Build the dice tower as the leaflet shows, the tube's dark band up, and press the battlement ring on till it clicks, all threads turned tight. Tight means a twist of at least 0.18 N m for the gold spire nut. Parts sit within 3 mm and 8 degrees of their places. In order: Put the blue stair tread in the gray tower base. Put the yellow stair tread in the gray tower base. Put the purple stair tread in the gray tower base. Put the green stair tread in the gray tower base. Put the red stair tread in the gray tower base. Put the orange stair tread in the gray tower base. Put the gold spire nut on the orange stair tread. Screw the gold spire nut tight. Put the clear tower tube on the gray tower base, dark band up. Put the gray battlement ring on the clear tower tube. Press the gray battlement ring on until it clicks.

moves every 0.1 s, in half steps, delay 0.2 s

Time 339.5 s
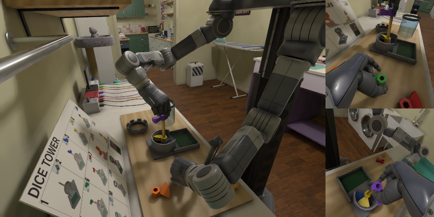C527 R496583395513598515575500434012t515525624i515561625m507545563r490542556l478542551e501544469 L518617356534577554584500446025t515481624i515427625m507456574r490460566l479461559e575578365

R502526502 Lt500496500i500505500
R502536502 Lt500496500i500505500
R502550502 Lt500496500i500505500
R502558502 L502500500t500496500i500505500
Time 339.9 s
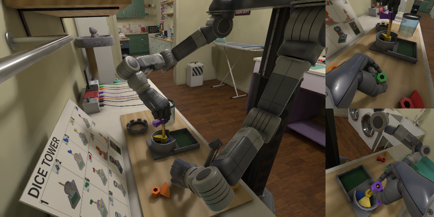C527 R496588395513598515575500434012t515526624i515561625m507545563r490542556l478542551e502546469 L518618356535577554584500446018t515477624i515432625m507456574r490460566l479461559e575578365

R502554502 Lt500496500i500505500
R502544502e504508496 Lt500497499i500504499
R502532502 Lt501492498i502509497m500500498r500500498l500499498e492500503
R502522502 Lt501486496i502514495m500500497r500500497l501500497
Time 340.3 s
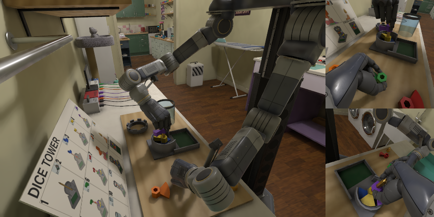C527 R496600395513598516575500434012t515526624i515561625m507545563r490542556l478542551e504550468 L518618356535577554584500446013t515474624i515436626m507456574r490460566l479461559e575578364

R502512502
L502498502t501485496i502513496m500500497r500500497l501500497
Lm500500497r500500497
Lm500500497l500500498
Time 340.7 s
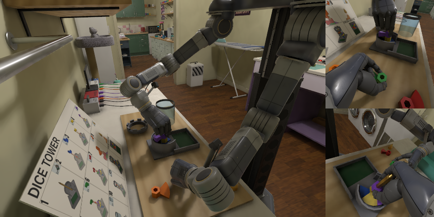C527 R496605395513598515575500434012t515526624i515561625m507545563r490542556l478542551e505550468 L518618356535577554584500446012t515474624i515438625m507456572r490460563l479461557e574578365

Rt502512497i501489497r500501500 Lm500500497r500499497l500500498
Rt501504499i501496499
Rt500499500i500501500r500499500 Lm500500497r500499497l500499498
Rt500498500i500502500r500499500
Rt500497500i500503500 Lm500500497r500499498l500499498
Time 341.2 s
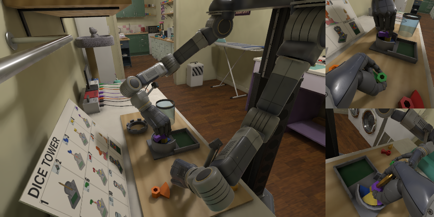C527 R496605395513598515575500434014t515525624i515563626m507545563r490543556l478542551e505550468 L518618356535577554584500446011t515473624i516438625m507456567r490459559l479460553e575578365

Rt500496500i500504500
Rt500489500i500514500m500499505r500500503l500499501
Rt500488500i500516500m500499506r500499504l501498505 Lm500499498r500499499l500499499
Rt500492500m499501507r500499508l500499504
Rt500497500m499500506
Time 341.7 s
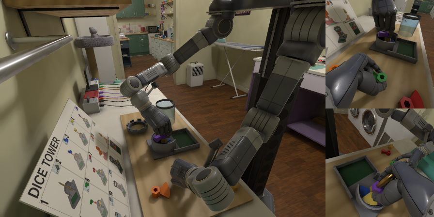C527 R496605395513598515575501434026t515517624i515572626m507544565r490542558l478541552e505550468 L518618356535577554584500446011t515473624i516438625m507456564r490458557l478459551e575578365

Rm500500505l500500502
Rm500499504r500500502
hold
Rr500500501l500500502
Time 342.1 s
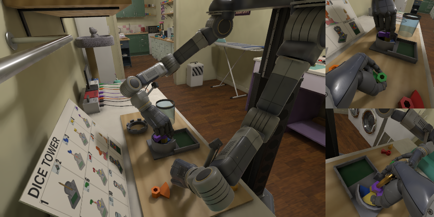C527 R496605395513598515575501434035t515512624i515581626m506544573r490541565l478540556e505550468 L518618356535577554584500446012t515473624i516438625m507455562r490458556l478459551e575578365

R502498500500504500500 L502496502
R500488498502516498500 L502482502
R496474498504530494500l501499502 L500464502
R492458497507542491500 L500442504
R492446499507548489500 L497424508
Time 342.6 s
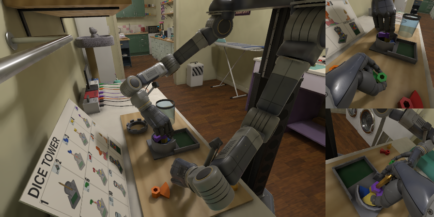C527 R495604395514598515571501430035t515512624i515581626m506543574r490541566l478540558e505551469 L518617356535577554584500446012t515473624i516438625m507455562r490458556l478459551e575578365

R492434505507552489500 L493412515e504498480
R493426511505552488500e498498546 L488406525500498500500e517500465
R498424522503552486500 L487412541500488500500e515502483
R503426534503552486500 L482422555502476500500
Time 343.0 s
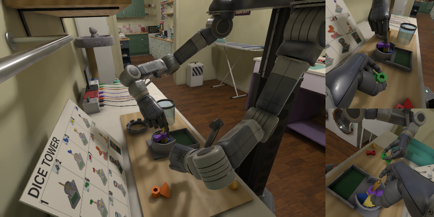C527 R494593394527595513542500409035t515512624i515581626m506543574r490541566l479539560e505552475 L516601358534577554584500446012t515473624i516438625m507455562r490458556l478459551e574578364

R508434547503550486500 L476438570502462500500
R513442557501550484500 L471454582500448500500
R519450566499552484500 L471468588502442498500
R522460570497552486500 L469478586502442500500
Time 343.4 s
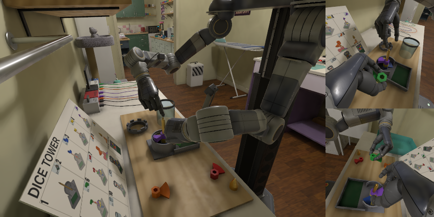C527 R494577401539592502504500400035t515512624i515581626m506543574r490541566l479539560e509554489 L511584369524577559592500462012t515473624i516438625m507455562r490458556l478459551e579580366

R526470574497550486500e575538562 L464486577500442500500
R526478576497550486500 L461490565500444500500
R524486578495550488500 L462494545502452502500
R521492582493550487500 L470498528502462502500
